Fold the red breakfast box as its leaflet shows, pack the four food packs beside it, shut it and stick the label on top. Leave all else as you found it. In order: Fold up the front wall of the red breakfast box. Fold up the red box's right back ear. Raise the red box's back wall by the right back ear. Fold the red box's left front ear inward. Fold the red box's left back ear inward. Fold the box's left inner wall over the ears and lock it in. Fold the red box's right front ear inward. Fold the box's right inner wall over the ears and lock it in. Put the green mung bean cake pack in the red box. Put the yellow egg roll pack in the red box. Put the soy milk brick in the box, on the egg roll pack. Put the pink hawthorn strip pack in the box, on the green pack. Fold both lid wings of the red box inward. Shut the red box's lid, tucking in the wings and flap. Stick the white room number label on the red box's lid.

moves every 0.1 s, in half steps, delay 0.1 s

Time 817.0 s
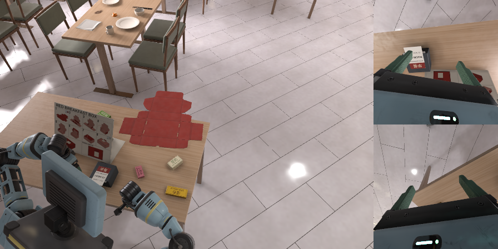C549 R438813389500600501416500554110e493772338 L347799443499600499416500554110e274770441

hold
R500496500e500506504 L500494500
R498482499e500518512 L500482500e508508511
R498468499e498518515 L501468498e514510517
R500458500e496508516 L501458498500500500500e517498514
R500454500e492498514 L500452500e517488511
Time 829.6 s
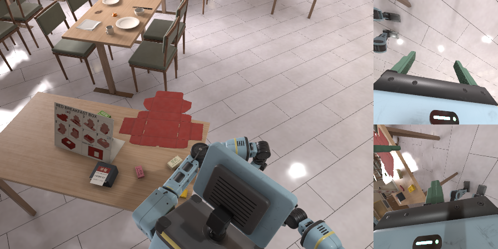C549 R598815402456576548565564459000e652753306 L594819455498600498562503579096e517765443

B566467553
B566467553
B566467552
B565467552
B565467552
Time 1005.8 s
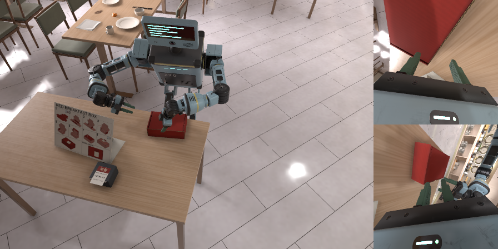C549 R408803556578563499558429541023e342781629 L458816532455587521520533408067e555769551

R418480507491514573496 L526470428541446546492
R417478509493514574500 L548476417540444543500
R419476510492514571500 L566480411538442542494
R432478508495512559500e501472494 L579486411536444538500e570542530
R449484506496510544500 L590492413533448535494e565536531
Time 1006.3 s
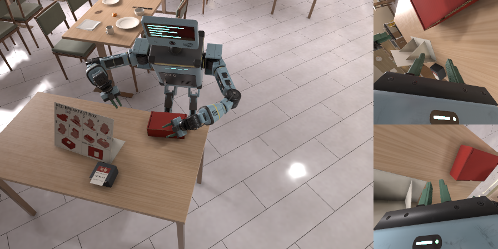C549 R386797559521597484593485532019e341771630 L470809510416552511539574445052e574783557

R473492503498504524500 L598498417531452531500e559536533
R493498501501500507497 L605506426528454527495e556534536
R500500500502500501500 L610504430524456527500e553528536
L613510437523458524495e548530538
L616512443523458524500e541538541
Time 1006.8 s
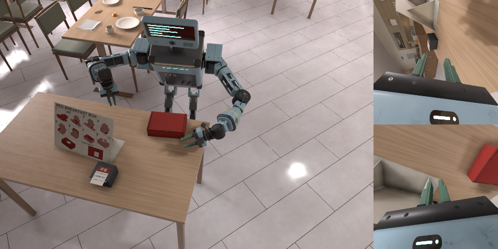C549 R381795560505598483596500529016e341770629 L499809489406528482531594485037e589792567

L614510451520462522500e537536541
L598512463515470518500e528530536
L573508476509478512500e519522527
L539502487506486506500
L512502495502496501497
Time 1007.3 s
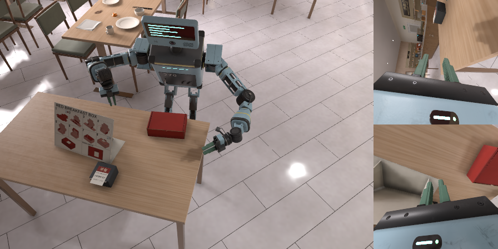C549 R381795560505598483596500529016e341770629 L525811478411518458516598507036e596798575

L498502499500500500500
hold
L499500502
hold
hold
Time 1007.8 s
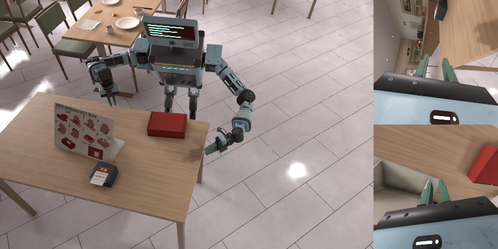C549 R381795560505598483596500529016e341770629 L525812478411518458516598507033e596798575

hold
B500501502
B501504509
B503507520
B504511531
B505515541
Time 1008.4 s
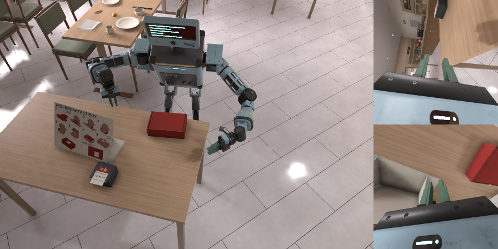C549 R387795554506598483594500533016e346770619 L534811479413518454516598508033e603798580

B506519550
B507522558
B507524565
B508526570
B508528574
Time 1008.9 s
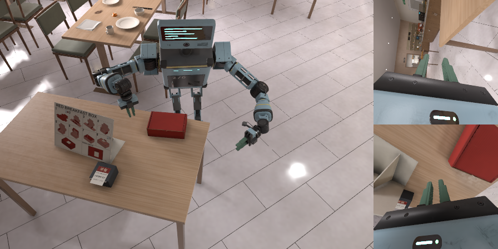C549 R428795528510598486584500555016e371770584 L589812491427518434513598512033e631798604

B508529577
B509529578
B509528578
B508528576
B508527573
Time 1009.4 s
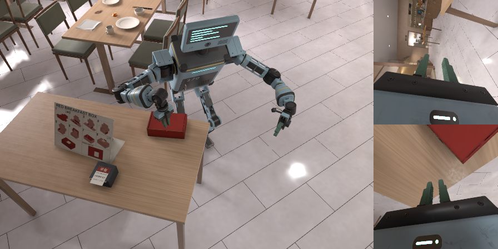C549 R480795512513598489566500575016e414770547 L645812519447518417510598515033e657798643

B508525568
B507523562
B506521555
B505517547
B505514537
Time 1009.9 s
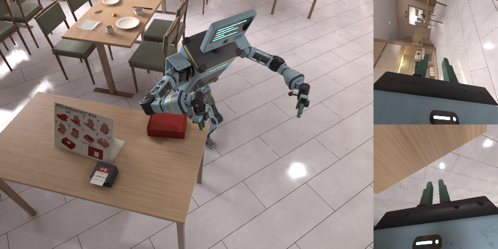C549 R528795510515599492546500589016e454770529 L687812556468518407506598517033e668798677

R498500499 B504510527
B502506517
B501503507
B505503496
B513505486
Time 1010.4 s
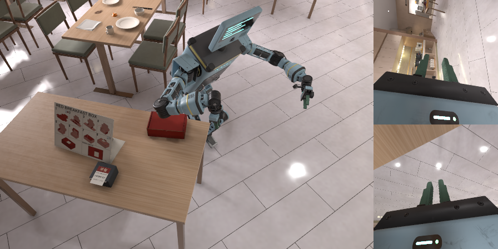C549 R542795512516598493540500592016e464770526 L697811569474517405505598517033e671798685

B523510478
B532515470
B540518462
L503502499 B547520454
B553522449
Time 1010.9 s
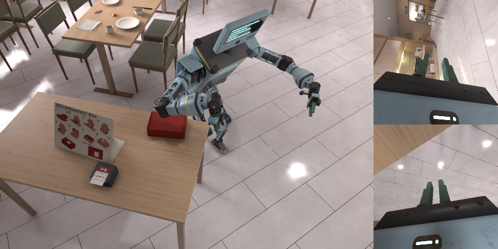C549 R542795504515598491550500587016e466770527 L703811544464518408507598516033e691798659

B558524445
B561525442
B562525441
B561525441
B559525442
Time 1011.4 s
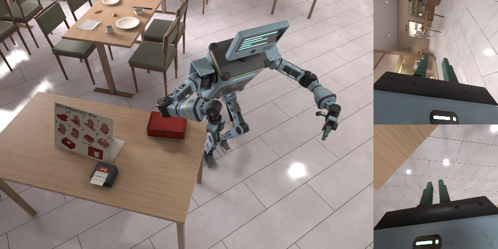C549 R540795488513598488567500574016e470770527 L705812492445518418510598515033e718798606

B556523445
B551521450
B546519456
B539517463
B530514470
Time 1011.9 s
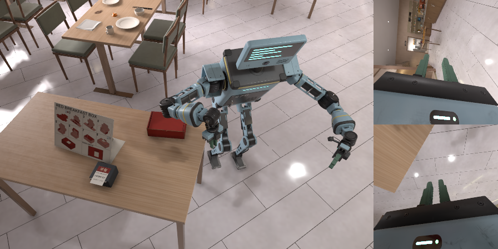C549 R534795474511598486580500560016e473770527 L697812447431518430512598513033e732798559

B521510479
B512506488
B504502495
B502501496
B505503491
